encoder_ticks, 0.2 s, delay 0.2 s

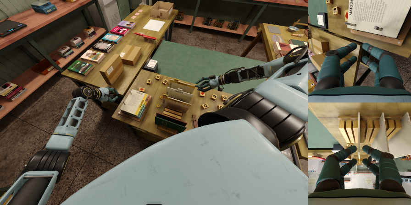R joints -8 98 -53 77 15 46 -40, 357 -543 164, 56 44 -70, -62 78 0, 12, tips 18 -14 131, 19 14 131, -19 14 131, -19 -14 131. L joints 41 10 -43 62 -125 59 160, 596 2 148, 27 -54 -80, -63 53 -57, 11, tips 19 13 131, 19 -14 131, -19 -14 131, -19 14 131. Torso joints 916. Base. Head -30 60. Camera 111 -36 739, 43 -25 -87, -50 -87 0
1958,3166,1444,2925,2221,2572,1593,12,18,-14,131,19,14,131,-19,14,131,-19,-14,131,2513,2162,1558,2752,628,2716,3869,11,19,13,131,19,-14,131,-19,-14,131,-19,14,131,916,0,0,2048,1706,2730

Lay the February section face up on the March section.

1965,3087,1510,2893,2092,2538,1678,12,18,-14,131,19,14,131,-19,14,131,-19,-14,131,2513,2162,1558,2751,629,2715,3868,11,19,14,131,19,-14,131,-19,-14,131,-19,14,131,916,0,0,2048,1707,2730
